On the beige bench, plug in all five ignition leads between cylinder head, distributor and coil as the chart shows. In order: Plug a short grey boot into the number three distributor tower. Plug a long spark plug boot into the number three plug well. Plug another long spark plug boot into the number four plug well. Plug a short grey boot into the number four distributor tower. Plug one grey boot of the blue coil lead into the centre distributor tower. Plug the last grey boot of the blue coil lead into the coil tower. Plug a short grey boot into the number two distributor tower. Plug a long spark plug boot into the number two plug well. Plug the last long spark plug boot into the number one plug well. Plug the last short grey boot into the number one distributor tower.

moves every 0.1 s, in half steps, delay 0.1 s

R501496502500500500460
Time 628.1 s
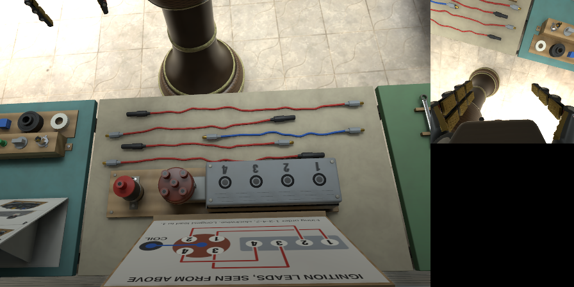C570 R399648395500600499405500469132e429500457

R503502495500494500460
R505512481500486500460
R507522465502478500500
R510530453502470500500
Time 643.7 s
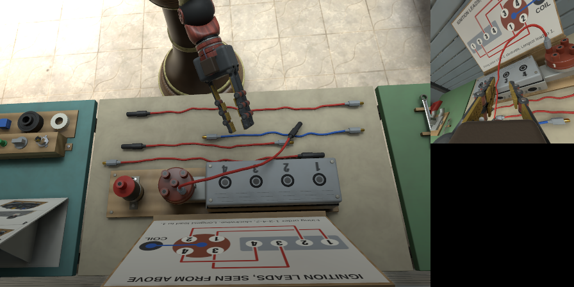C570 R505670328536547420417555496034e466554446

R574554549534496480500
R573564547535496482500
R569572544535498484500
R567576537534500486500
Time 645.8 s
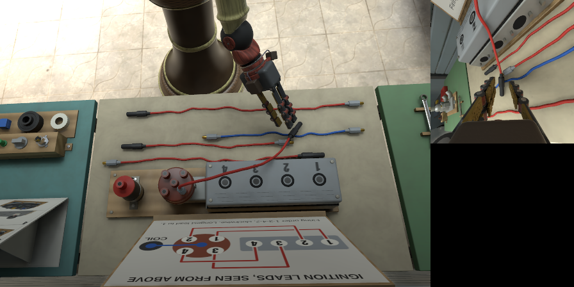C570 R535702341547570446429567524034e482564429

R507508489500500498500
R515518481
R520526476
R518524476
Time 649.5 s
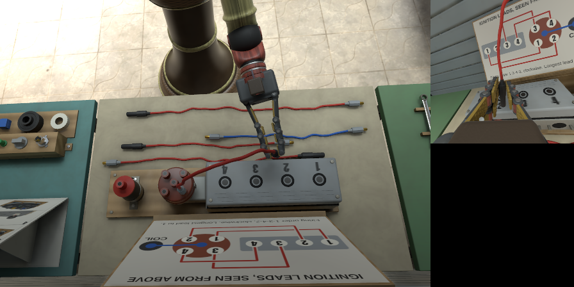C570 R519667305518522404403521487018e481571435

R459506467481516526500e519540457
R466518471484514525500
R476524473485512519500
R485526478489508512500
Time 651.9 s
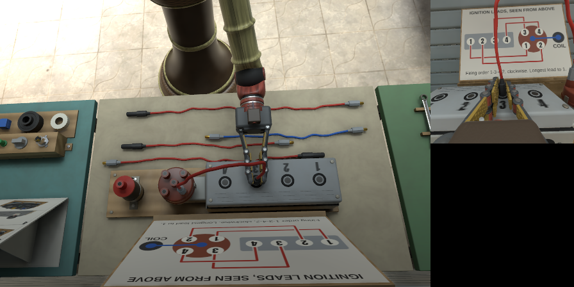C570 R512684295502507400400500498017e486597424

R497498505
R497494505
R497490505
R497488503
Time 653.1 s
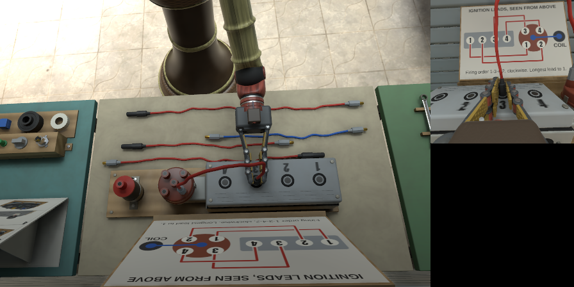C570 R512684295502509400400500498018e485595424

hold
R495500505
R487490517506500501500
R480480532511498505500
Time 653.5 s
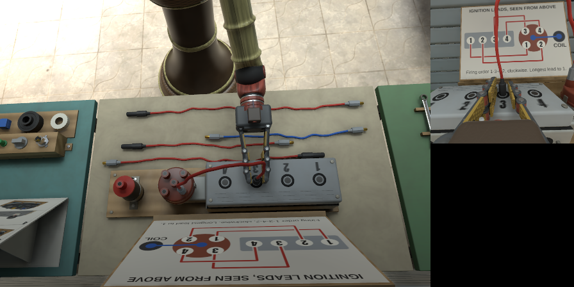C570 R511684297502511401400500498027e485592425

R470470536517496513500
R464470530522494520500
R459468525525492523500
R457470524527490525500
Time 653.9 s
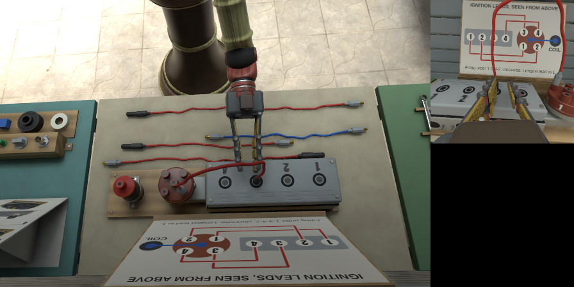C570 R505678304504526404401487492027e480575428

R453470523527490525500
R449470522527490525500
R445472521525488525500
R441474520525486525500
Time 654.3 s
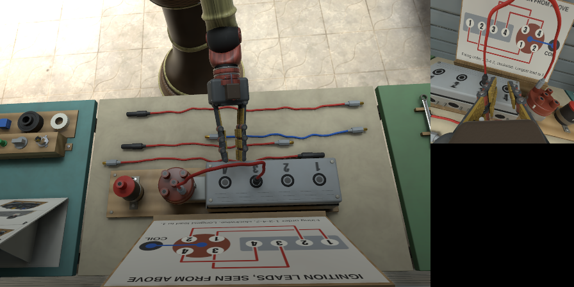C570 R495673308505544411406471480027e473558431

R437478521525486525500
R437478521525484525500e464458512
R437484521525484525500
R435488521525482525500
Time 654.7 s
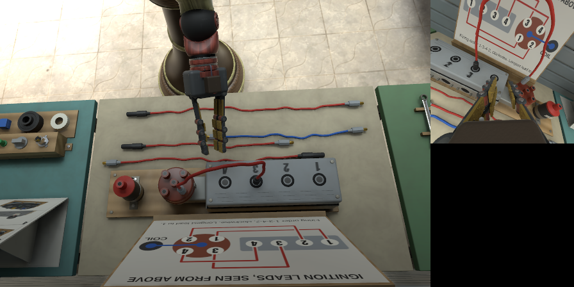C570 R482669313505560421416460464027e465547435

R433494520523482522500
R433500520523482522500
R433506520526480521500
R436508519524478520500
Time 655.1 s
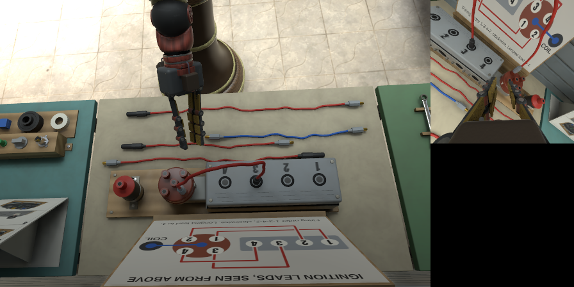C570 R468670317505574433430455445027e458542435

R436512519524478520500
R437516521524478520500
R437520519524478518500
R438526518525480516500
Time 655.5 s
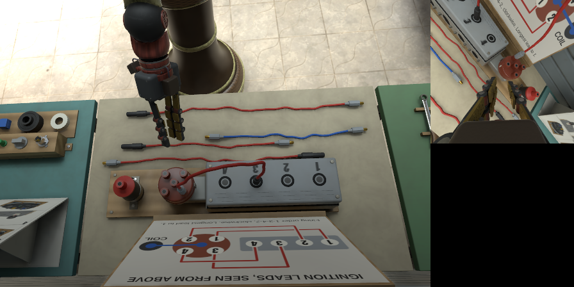C570 R455674320502585448448457426027e452543433

R442530517525480516500
R444532519525478516500
R448534518525478515500
R452536519525478515500
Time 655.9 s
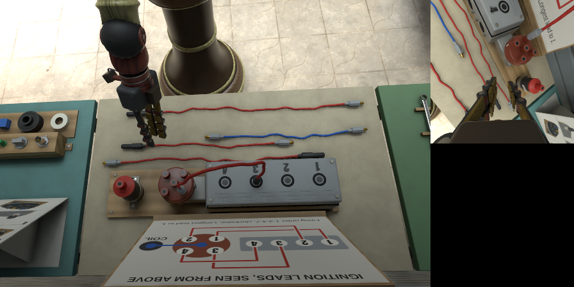C570 R443682323499594465466467412027e447547427

R454540518527478515500
R455542516528478513500
R459544515526476511500
R461546515525476508500
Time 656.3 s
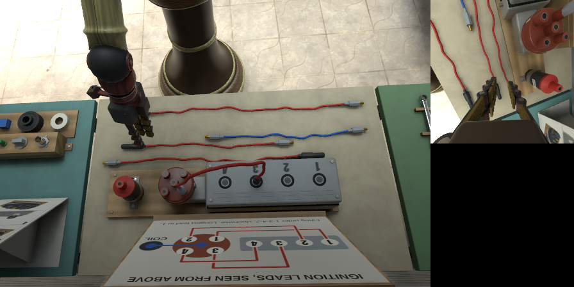C570 R432692326494599484485484403027e444556418

R468544513523478508500
R475540510521480507500
R484536508514486503500
R490532508508494502500
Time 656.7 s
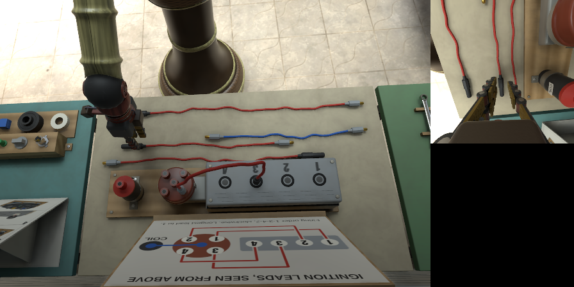C570 R426702328492600499500499400027e441567411

R494516507
hold
hold
hold
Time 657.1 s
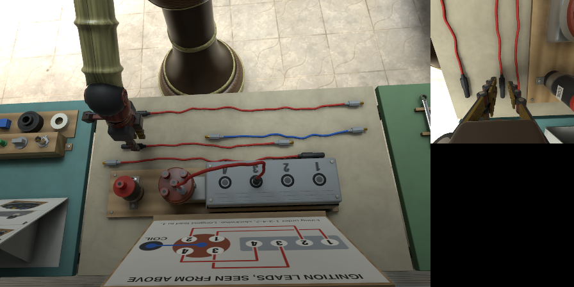C570 R425704328491600500500500400027e441569410

hold
hold
R503496503
hold
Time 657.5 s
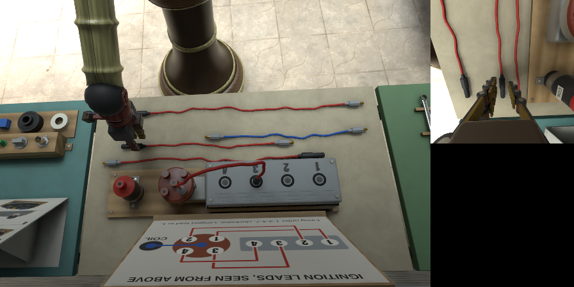C570 R426704328491600500500500400027e441570410

hold
hold
R503506503
R503518505
R501528504500500498500
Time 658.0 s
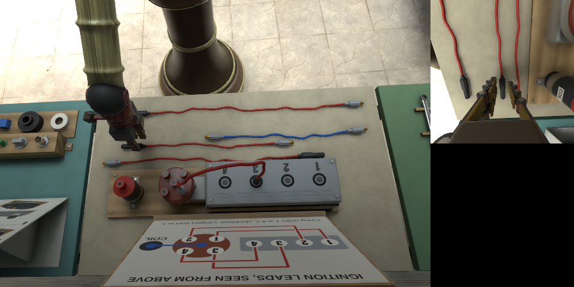C570 R426707328491600500500500400027e441571410

R500528502
R498524501
R499516504
R501504504
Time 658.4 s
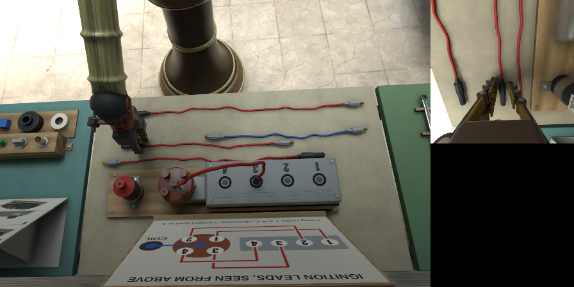C570 R425713328492600501500500400027e440576409

R501498504
Re503528511
R501496502500500500473
R501496502e503522505
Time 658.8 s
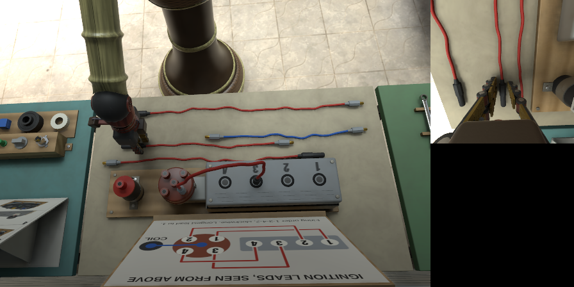C570 R426713328492600500500500400027e440577410

Re502518500
hold
hold
hold
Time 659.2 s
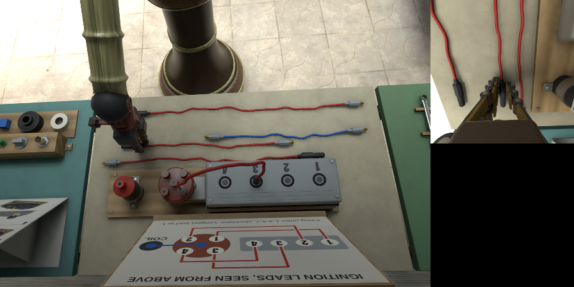C570 R426713328492600500500500400017e440578410

R501492502498500500500
R508478500496500499500
R517460496494502500500
R529452493486510499500
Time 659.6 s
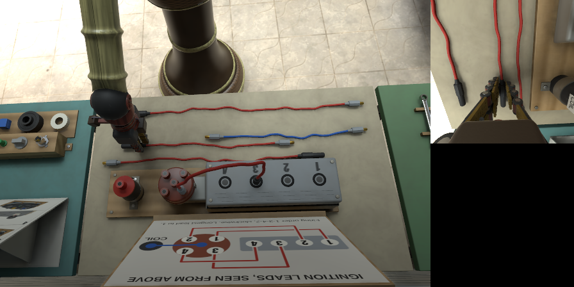C570 R427709328492600497499497400017e441574412

R537456491481518495500
R542460490477524492500
R544460488475526492500
R546462489474524489500
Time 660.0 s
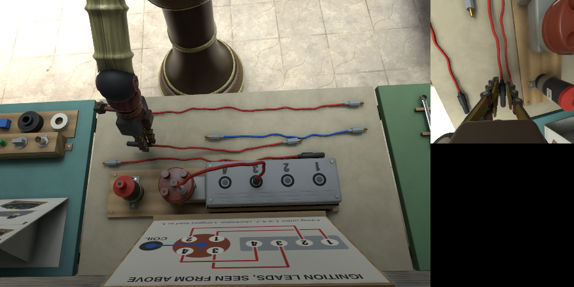C570 R436701325495598482483481403017e445564418

R548462491474524487500
R549462492476524488500
R549460494477524486500
R549462494477524486500
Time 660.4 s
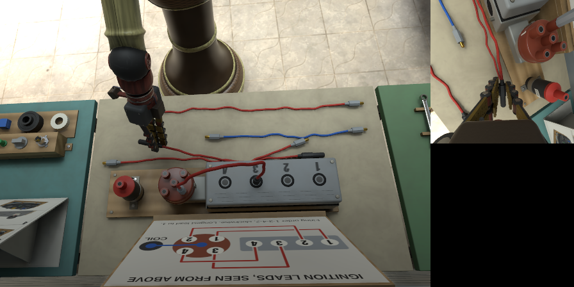C570 R445694323499594467466468412017e448558423

R547462495475524485500
R547462495475522484500
R549460496477522484500
R546460497478522482500
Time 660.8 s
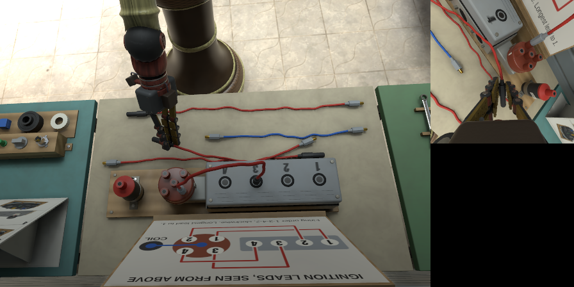C570 R456685321502585448444458428017e453551431

R548462498476522482500
R546462497476520482500
R546460497476520482500
R547460495476520480500
